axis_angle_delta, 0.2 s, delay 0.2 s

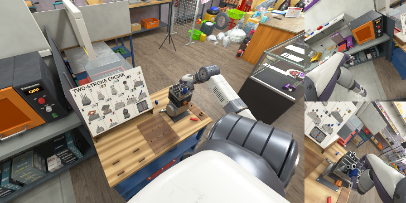R 413 -636 250, 2 -10 -100, 98 -18 3, 16, tips 18 27 107, 17 72 108, 6 45 64, -10 43 57, -22 42 51. L 395 467 515, 0 -17 -98, -100 -1 0, 96, tips 15 12 123, 21 -106 124, 4 -106 125, -13 -107 122, -28 -104 102. Base. Head -44 47. Camera 107 -55 815, 49 -48 -73, -70 -72 0

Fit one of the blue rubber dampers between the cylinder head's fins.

right position: 0.0 0.1 0.6; rotation: 0.60 0.80 -0.02 0.1; gripper: 2.2; thumb: -0.1 -0.6 0.0; index: -0.1 0.1 0.0; middle: 0.0 -0.1 0.9; ring: 0.1 -0.3 0.7; little: 0.1 -0.3 0.6
left position: 0.0 0.0 0.0
base: 0.0 0.0 0.0
